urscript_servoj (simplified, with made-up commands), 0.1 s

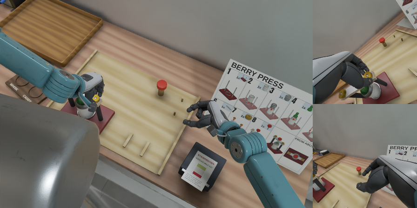R joints 52 54 -68 107 77 -28 48, 468 -101 225, -15 73 -66, 98 19 0, 15, tips 15 25 125, 15 68 126, 7 44 74. L joints 92 50 -118 133 32 -76 106, 396 199 181, 0 0 -100, -99 -14 0, 20, tips 15 -29 124, 21 -63 126, 4 -64 125. Torso joints 446. Camera 50 -179 960, 47 21 -86, 49 -87 5
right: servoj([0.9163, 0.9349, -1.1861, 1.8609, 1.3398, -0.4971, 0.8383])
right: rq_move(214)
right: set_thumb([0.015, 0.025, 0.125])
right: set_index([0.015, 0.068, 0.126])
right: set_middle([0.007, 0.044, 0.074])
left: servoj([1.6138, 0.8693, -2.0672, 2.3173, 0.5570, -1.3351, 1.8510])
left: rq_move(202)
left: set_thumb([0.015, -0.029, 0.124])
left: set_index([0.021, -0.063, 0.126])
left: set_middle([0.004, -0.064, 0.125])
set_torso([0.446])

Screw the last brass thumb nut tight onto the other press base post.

right: servoj([0.9154, 0.9347, -1.1867, 1.8605, 1.3383, -0.4967, 0.8388])
right: set_thumb([0.015, 0.026, 0.125])
right: set_middle([0.006, 0.044, 0.074])
left: servoj([1.6937, 0.9923, -2.1579, 2.3014, 0.5324, -0.9754, 1.4711])
left: rq_move(241)
left: set_thumb([0.016, -0.040, 0.121])
left: set_index([0.021, -0.053, 0.123])
left: set_middle([0.004, -0.061, 0.124])
